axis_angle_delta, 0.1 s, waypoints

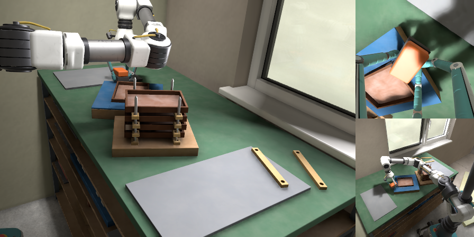R 508 -474 859, -16 1 -99, 41 -91 -7, 35, tips 0 -43 198, 4 14 195, -4 13 194. Base. Camera -738 -484 1290, 88 -17 -44, -15 -99 8

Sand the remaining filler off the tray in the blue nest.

position: 0.0 -1.2 -0.3; rotation: 0.75 -0.15 -0.65 0.3; gripper: 2.0; thumb: 0.0 3.6 -0.9; index: -0.9 -1.6 -0.5; middle: 0.9 -2.9 -0.9
base: 0.0 0.0 0.0
